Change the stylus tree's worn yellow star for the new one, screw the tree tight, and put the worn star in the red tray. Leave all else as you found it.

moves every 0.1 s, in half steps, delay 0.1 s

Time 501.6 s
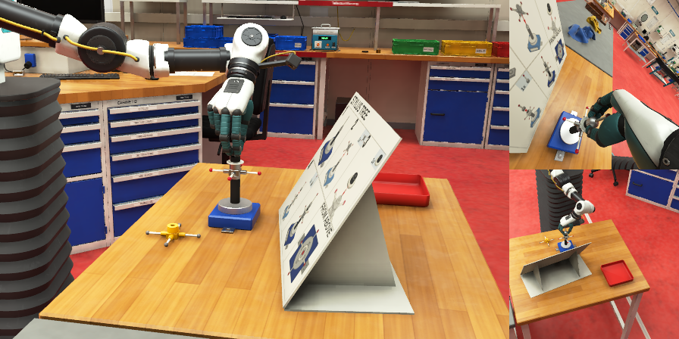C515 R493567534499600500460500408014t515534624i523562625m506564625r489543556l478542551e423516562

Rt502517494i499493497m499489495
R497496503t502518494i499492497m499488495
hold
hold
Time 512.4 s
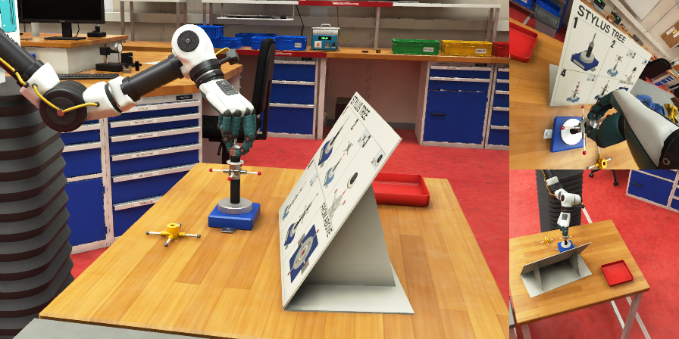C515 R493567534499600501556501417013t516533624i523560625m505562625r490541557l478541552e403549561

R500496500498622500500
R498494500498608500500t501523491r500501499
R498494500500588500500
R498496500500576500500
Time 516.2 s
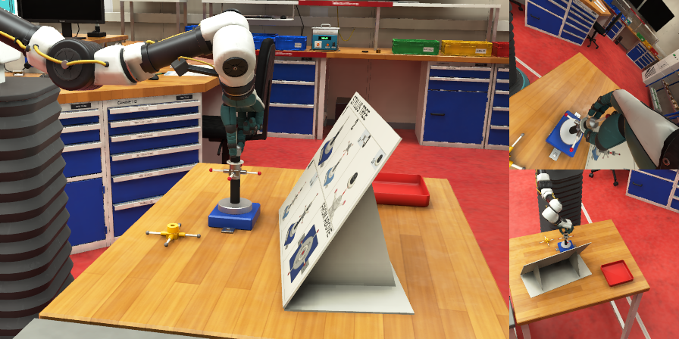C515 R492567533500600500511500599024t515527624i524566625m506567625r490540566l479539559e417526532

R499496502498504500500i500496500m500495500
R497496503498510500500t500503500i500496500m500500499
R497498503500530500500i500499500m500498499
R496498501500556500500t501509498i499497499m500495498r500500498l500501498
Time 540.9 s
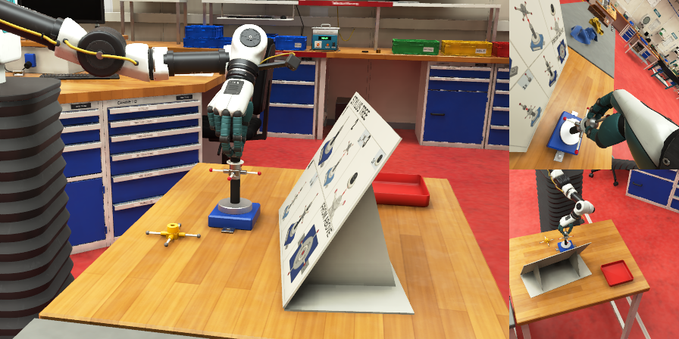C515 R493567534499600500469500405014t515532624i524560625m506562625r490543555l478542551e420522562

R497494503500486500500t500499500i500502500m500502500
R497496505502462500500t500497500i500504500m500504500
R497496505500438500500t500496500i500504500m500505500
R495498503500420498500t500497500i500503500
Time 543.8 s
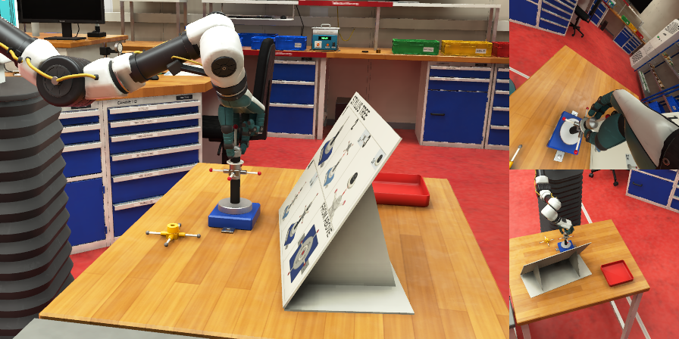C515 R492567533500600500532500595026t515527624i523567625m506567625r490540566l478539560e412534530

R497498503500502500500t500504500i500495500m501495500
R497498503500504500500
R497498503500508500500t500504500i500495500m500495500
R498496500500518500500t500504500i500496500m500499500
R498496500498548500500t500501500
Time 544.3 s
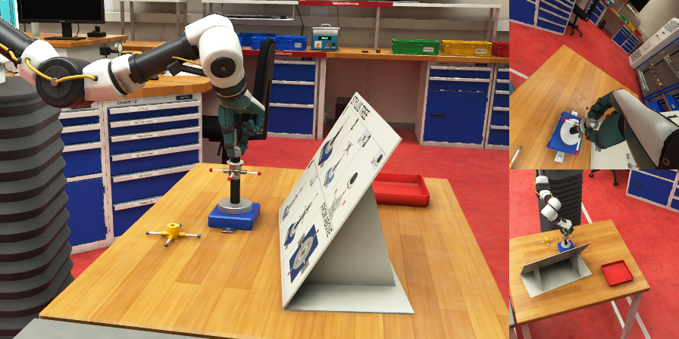C515 R492568534500600500535500594018t515530624i523562625m506563626r490540566l478539560e411536530

R497496503498580500500t502519493i499491496m499489495r500500499l501501499
R497496503500602498500t505538481i497481491m499479489r500500497l501500497
R499496504500606498500t507546471i496476488m498473485l501500497
R499494504500606498500t509545471i495476488m498473485r500500497l501500497
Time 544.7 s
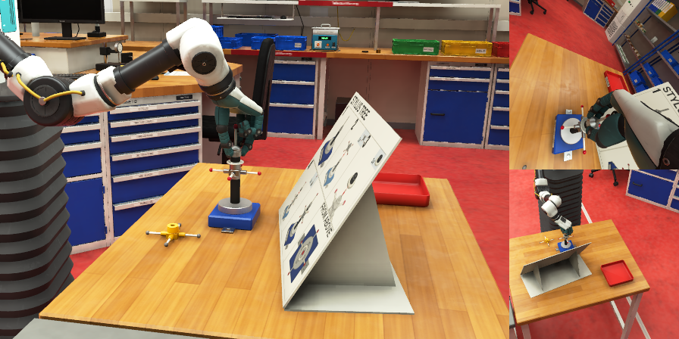C515 R491568533500600500577500563012t514534623i524559624m508563625r490540564l479539558e401549533

R499494504500606500500t509543474i495478490m496474486r500500497l501501497
R501494504500608500500t510540477i496479491m498476487
R503494505500600500500t510537480i494482492m499478489r500500497l500500498
R501494504498568500500t510531484i493488494m499482491r500501497l500500498
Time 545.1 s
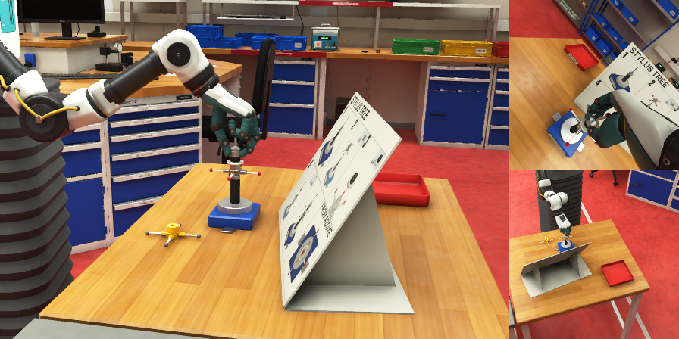C515 R491568534500600501600500498010t511535623i525557624m507563625r490540561l479540555e398554548

R500494502t511525489i496490495m498485493l500500498
Rt512517494i496494498m496488495r500501497l500501498
Rt512513496i498496499m498490496
Rt511516495i498494498m499488495r500501498l500501499
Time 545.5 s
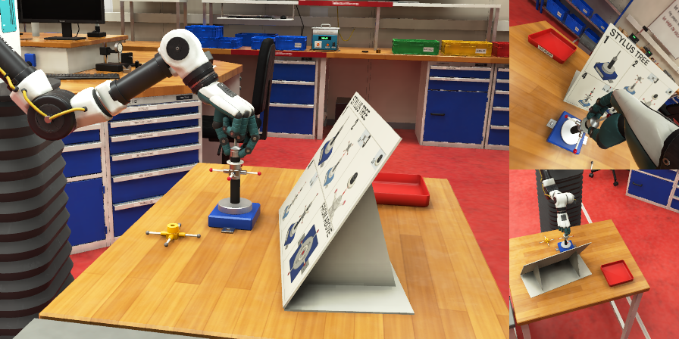C515 R492568534500600500597500477013t512533623i524559625m506563625r490541557l479541552e398554551

R500494500498526500500t510522492i497490496m500486494l500501499
R500496502500570500500t510525489i497488495m500485493r500501499
R501496504500608500500t509530486i496485494m499484492r500501499
R501496504500624500500t510533484i496485493m499483491
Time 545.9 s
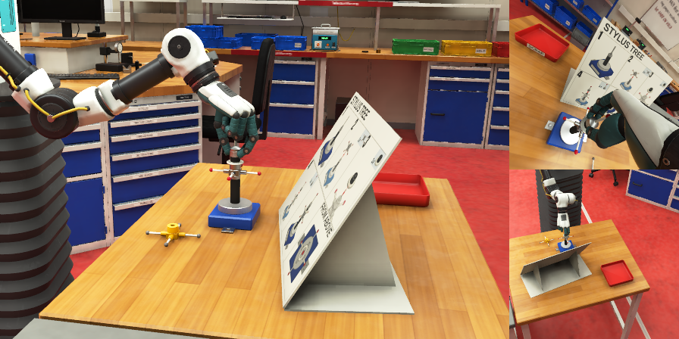C515 R492568534500600500588500452013t514533623i524559625m507562625r490542556l478541551e400552558

R500494502498602500500t511534484i496484493m499482491
R498494500498556500500
R496494499498520500500t515533484i497486494
Rt509529486i498489495
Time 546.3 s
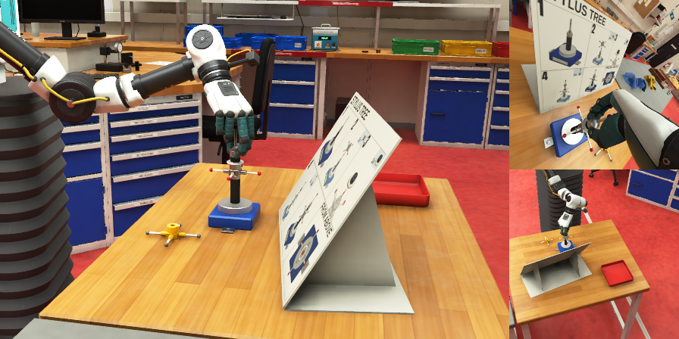C515 R493568534500600500549500413003t523541622i523555623m506563625r490543556l478541551e405546563

Rt498520491i498488496m499478490
Ri498489496m500486494
Rt493501500i499496498m500495497r500499502l500499501
Rt490483505i501509501m501507500r500498506l501498506
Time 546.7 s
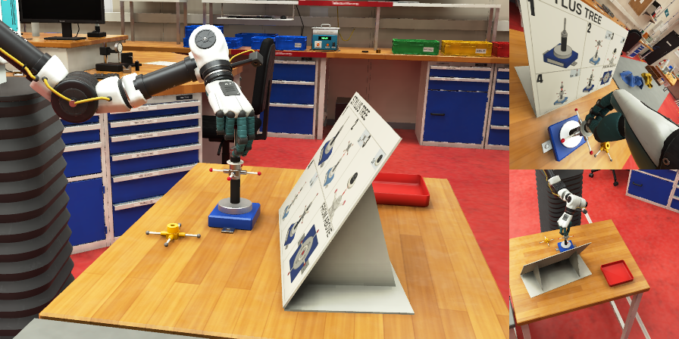C515 R493567533500600499548499412000t527551618i522555624m505558624r490542556l478541551e405546562

Rt488470507i501517502m501515501r500497507l501498505
Rt487465507i501517502m501516501r500499507
Rt485460507l500500502
Rt482456506m500504500r500501503
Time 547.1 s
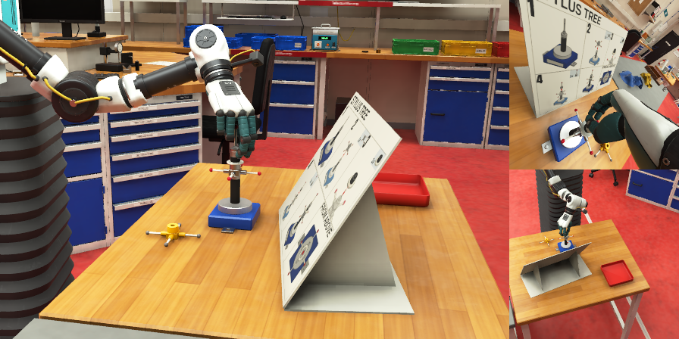C515 R494567533501600499548499412011t526547618i524572626m506573625r490540564l479539556e405546562

Rt480453504l500500502
Rt478450503m500499500l500500502
Rt476450502
Rt491488499l500500501
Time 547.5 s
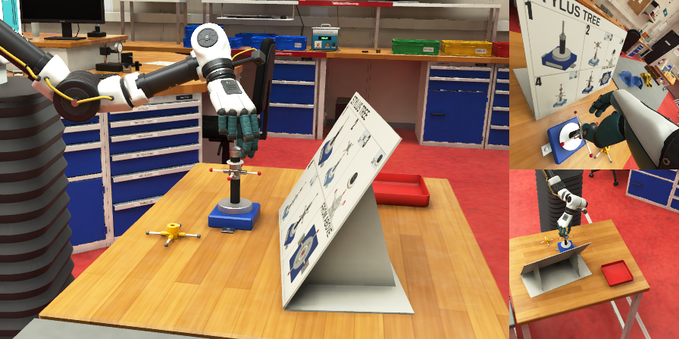C515 R492567534500600499548500412060t506500622i524574626m506574625r490541566l478539559e404546563

Rt507515502
Rt511522503
hold
Rt504508500
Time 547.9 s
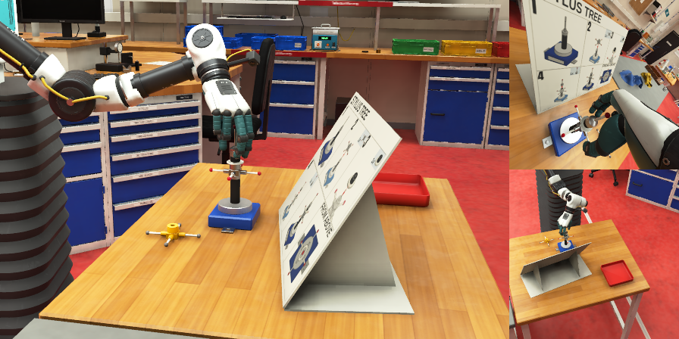C515 R492568534500600500548500412045t513514624i524574626m506574625r490541566l478539559e405546562

hold
R495490505
R497474503
R498452500
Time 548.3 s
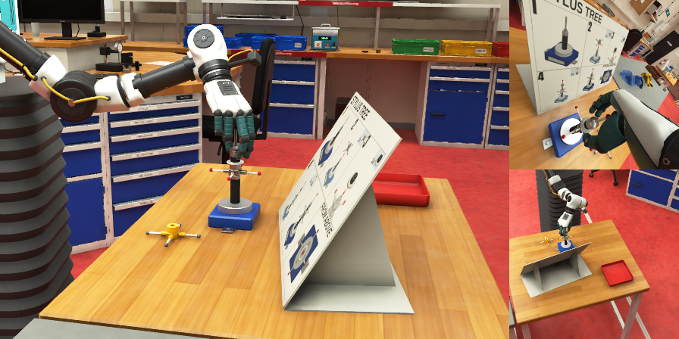C515 R492566534500600500548500413040t515519624i524574626m506574625r490541566l478539559e405546563

R500428500
R493420498501500498500
R471442484507500488500
R447484468515498476500
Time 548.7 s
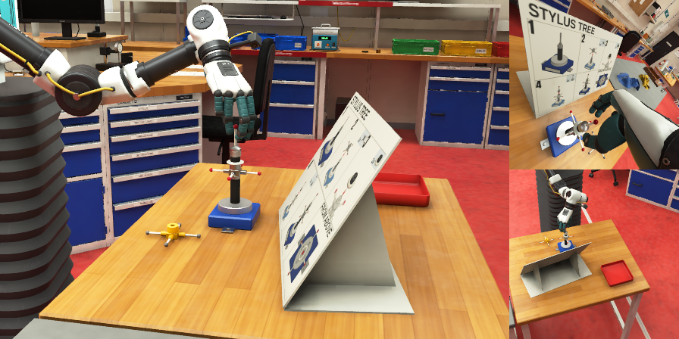C515 R492554534501600501548500413040t515519624i524574626m506574625r490541566l478539559e408543562

R427528454520498466500
R422558449521498462500
R422574449521500462500
R422578449521498462500
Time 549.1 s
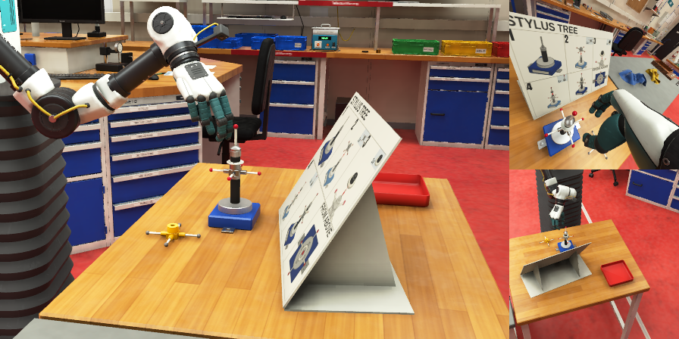C515 R478563524526595515549500413040t515519624i524574626m506574625r490541566l478539559e387562551

R422574451521498462500
R422576449521498462500
R422578451521498462500
R424576453522498464500
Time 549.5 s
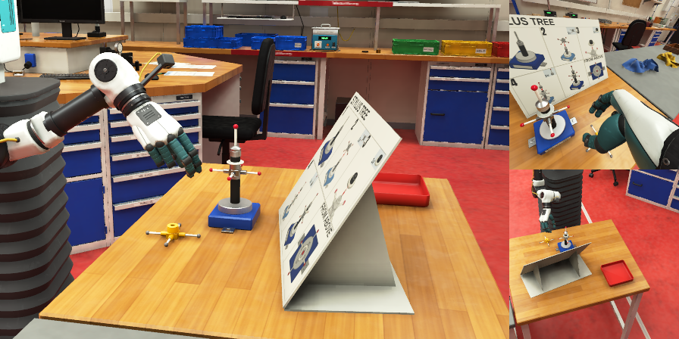C515 R464577514549583528551499414040t515519624i524574626m506574625r490541566l478539559e354570529

R432568459520498466500
R444554466518498473500
R467534481510500483500
R488512495504500493500
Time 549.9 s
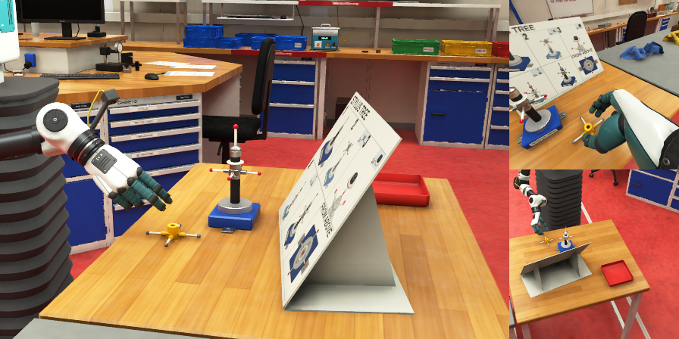C515 R454588508561570537552500414040t515519624i524574626m506574625r490541566l478539559e331563513

hold
hold
hold
hold
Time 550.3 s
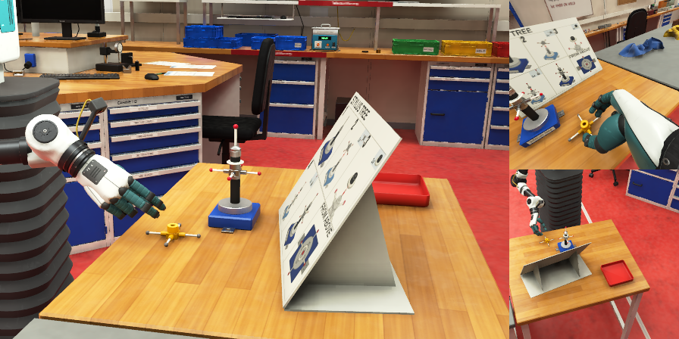C515 R453588508563568538551500414040t515519624i524574626m506574625r490541566l478539559e330563513

hold
R502498501
hold
hold
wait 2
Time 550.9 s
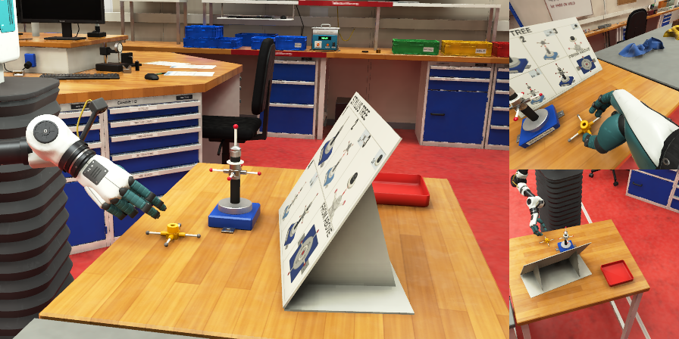C515 R454588508563568538551500414040t515519624i524574626m506574625r490541566l478539559e331563513

Rt500497501i499505501m500496498
Rt500487502i497515502m499483488
Rt500477501i495525500m499471468
Rt500474498i494525497m500476459
Rt500481497i494516496m501488465
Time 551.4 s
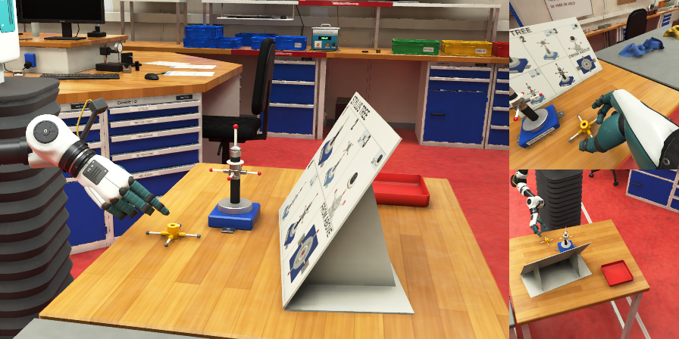C515 R454588508563568538551500414064t515494625i518602625m505544587r490541566l478539559e331563513

Rm501498481
Rm501500492
Rm500500497
R502498501t500510502i500495502
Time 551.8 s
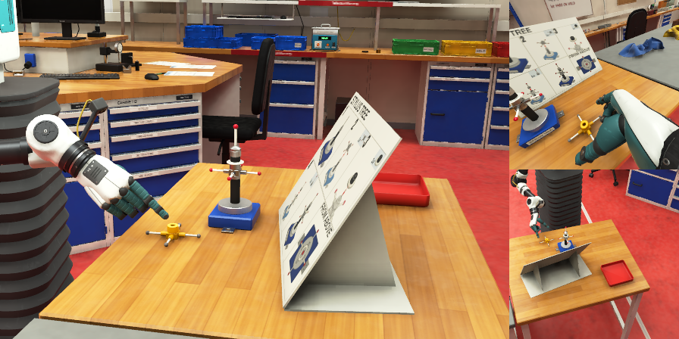C515 R454588508563568538551500414072t515488623i515606624m506544575r490541566l478539559e331563513

R513508503t500517502i500489502
R524518506t500515501i500489501
R533526508t500510500i500488500
R535528508t500509499i500490499
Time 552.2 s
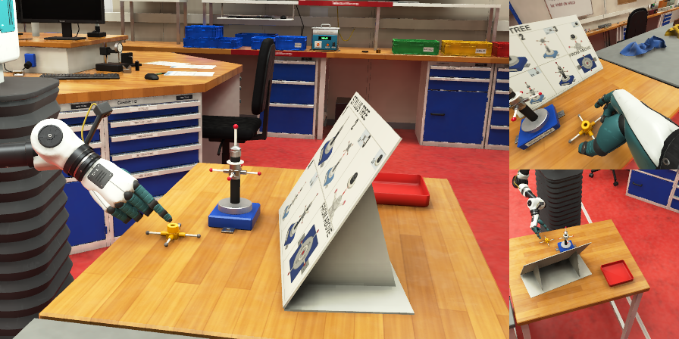C515 R458592508563568538551500414047t515506625i515590625m506544574r490541566l478539559e334566517

R532530504t500512500i500488500
R526530504t500512500i500488500
R516526504t500501500i500495500
R505522503t501513498i501486498m500500499r500500499l501500499
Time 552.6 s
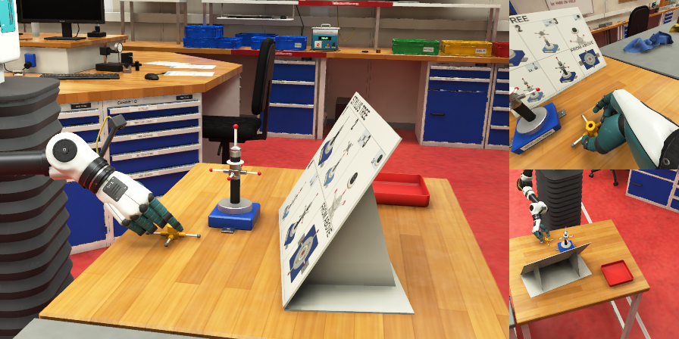C515 R463598509562568538552500414031t515515625i515578625m506544574r490541566l478539559e340568522

R500514502t500501500i500496500m501500500r500499500l501500501
Rt500502500i500497500m500500501
Rt501510499i501490499m500500499l500500501
Rt503531491i504470491m500500497r500500498l500500498
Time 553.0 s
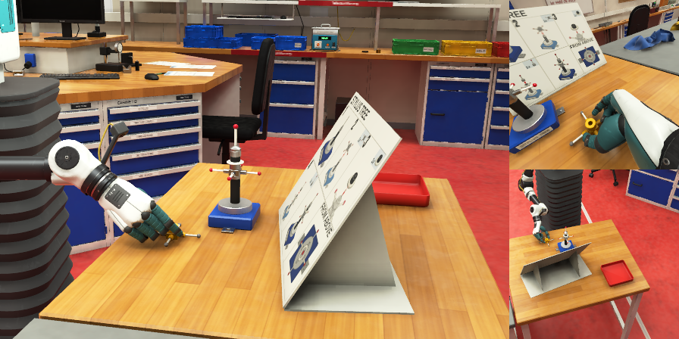C515 R463600509563568538551500414021t515521624i516571625m506544574r490540566l479539560e340569523

Rt500509499i500492499m500500499r500500499l500500499
Rt499489502i498512502m500500502r500500501l500500501
Rt499486502i497514502m500500502l500500501
Rt499489501
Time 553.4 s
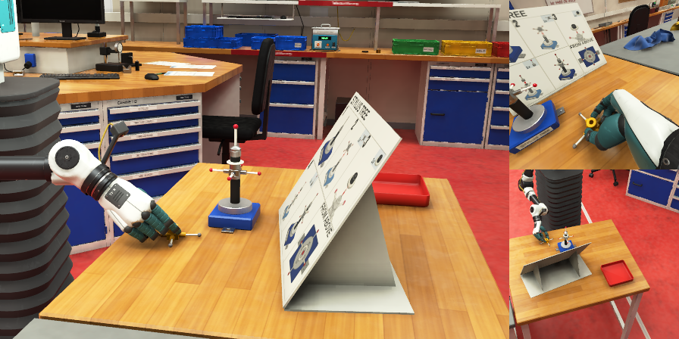C515 R463600509563568538551500414020t515523624i515571625m506543574r490540566l479539560e340569523

Rt500497500i500502500
Rt500509500i500495500
Rt500508500
Ri500495500
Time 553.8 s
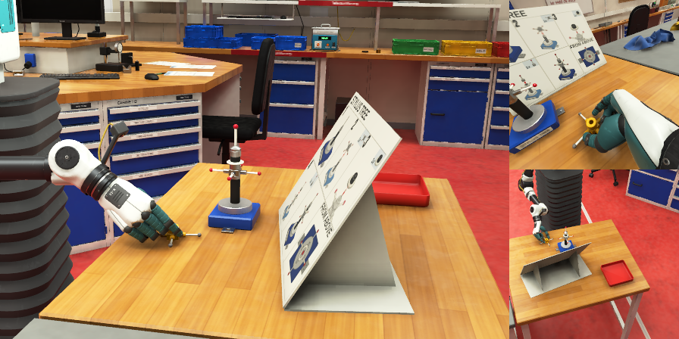C515 R463600509563568538551500414016t515526625i515571625m506543574r490540566l479539560e340569523

Rt500505500i500494500
Rt500504500
Rt500504500i500495500
Rt500504500i501494500
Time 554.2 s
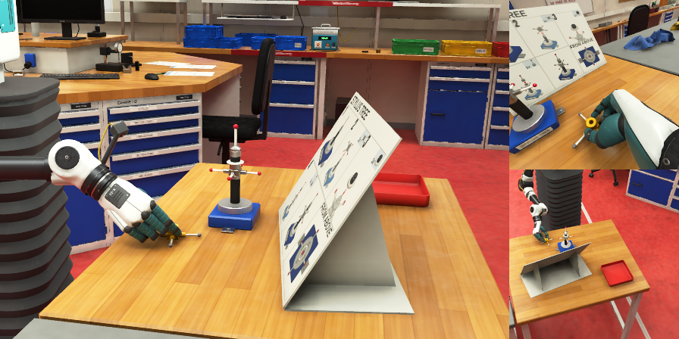C515 R463600509563568538551500414010t515530625i515566626m506543574r490540566l479539560e340569523

Rt500504500i501494500
Rt500501500i500498500
Rt500505498i500495498r500501499
Rt501509497i501491497m500500497r500500497l500500498
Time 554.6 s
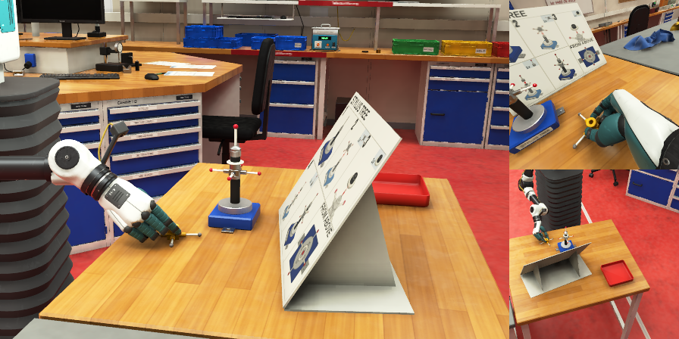C515 R463600509563568538551500414007t515531624i515563626m506544574r490540566l479539559e340569523

Rt501512496i502488496
R500488502i502489497m500500497r500500497l501500497
R500472502m500500497r500500497
R500446502m500500497l501501498
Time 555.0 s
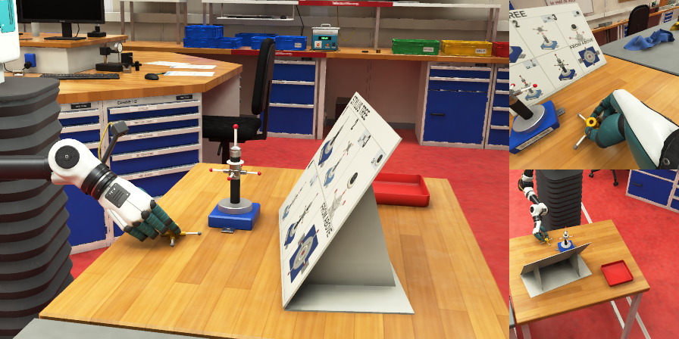C515 R463597509563568537551500414006t515532624i516563626m507544570r491540562l479539556e340568522

R499420502m500500497r500500497l500500498
R499400502
R500390502m500500497r499500497l500500498
R500386502
